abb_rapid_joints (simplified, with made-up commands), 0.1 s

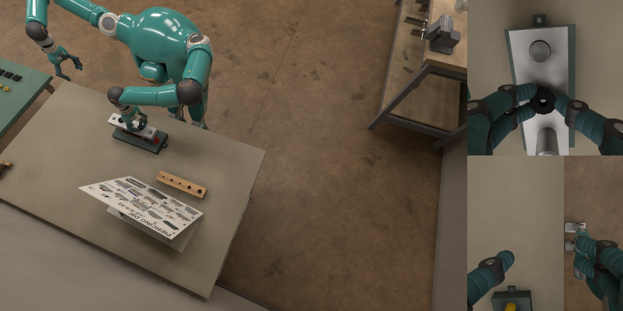R joints 73 117 -46 131 117 -88 -142, 290 -373 1068, 0 0 -100, -100 0 0, 62, tips 0 -40 145, 12 39 147, -12 39 147. L joints 113 49 -87 108 -76 78 73, 413 57 997, 1 0 -100, 99 -13 1, 16, tips 0 17 145, 12 -16 146, -12 -16 146. Torso joints 470. Base. Camera 780 714 1983, -36 -17 -92, -37 93 -2
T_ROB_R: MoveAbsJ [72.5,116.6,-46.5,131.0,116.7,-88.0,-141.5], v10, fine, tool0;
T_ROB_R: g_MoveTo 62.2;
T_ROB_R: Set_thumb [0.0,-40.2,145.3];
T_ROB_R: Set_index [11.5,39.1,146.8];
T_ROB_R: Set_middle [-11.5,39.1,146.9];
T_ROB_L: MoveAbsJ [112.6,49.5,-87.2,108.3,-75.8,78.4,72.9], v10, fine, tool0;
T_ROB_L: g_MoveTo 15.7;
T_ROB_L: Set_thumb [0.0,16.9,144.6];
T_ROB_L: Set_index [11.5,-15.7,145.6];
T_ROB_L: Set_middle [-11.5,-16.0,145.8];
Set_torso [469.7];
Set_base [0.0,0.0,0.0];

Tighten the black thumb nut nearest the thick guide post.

T_ROB_R: MoveAbsJ [72.0,115.9,-46.9,130.9,116.2,-87.9,-141.4], v30, fine, tool0;
T_ROB_R: g_MoveTo 62.7;
T_ROB_R: Set_thumb [0.0,-39.9,145.4];
T_ROB_R: Set_index [11.5,39.5,146.8];
T_ROB_R: Set_middle [-11.5,39.5,146.9];
T_ROB_L: MoveAbsJ [110.2,49.3,-85.0,108.5,-77.2,79.4,43.3], v100, fine, tool0;
T_ROB_L: g_MoveTo 1.1;
T_ROB_L: Set_thumb [0.0,-8.5,130.9];
T_ROB_L: Set_index [11.5,3.4,136.9];
T_ROB_L: Set_middle [-11.5,4.3,136.4];
Set_torso [472.0];
Set_base [-0.1,0.1,0.0];
